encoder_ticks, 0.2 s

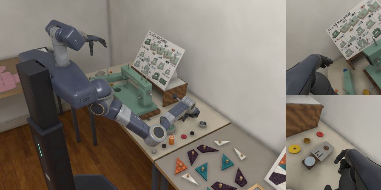R joints 54 62 -71 63 68 -55 0, 628 -334 838, -1 20 -98, 100 7 0, 40, tips 15 9 116, 15 85 117, 6 44 74, -10 41 66, -21 39 59. L joints 74 70 -44 101 73 -83 1, 501 380 1104, 29 -8 -95, -94 16 -30, 96, tips 15 12 123, 21 -106 124, 4 -106 125, -13 -107 122, -28 -104 102. Torso joints 541. Base. Camera -485 -1060 1879, 58 59 -56, 71 -70 1
2663,2751,1243,2765,2825,1417,2048,40,15,9,116,15,85,117,6,44,74,-10,41,66,-21,39,59,2895,2843,1553,3194,2881,1106,2056,96,15,12,123,21,-106,124,4,-106,125,-13,-107,122,-28,-104,102,541,0,0,2048

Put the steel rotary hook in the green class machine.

2654,2755,1247,2747,2816,1424,2064,40,15,9,116,14,85,117,6,44,74,-10,41,66,-21,39,59,2895,2843,1553,3193,2881,1106,2056,96,15,12,123,21,-106,124,4,-106,125,-13,-107,122,-28,-104,102,541,0,0,2048
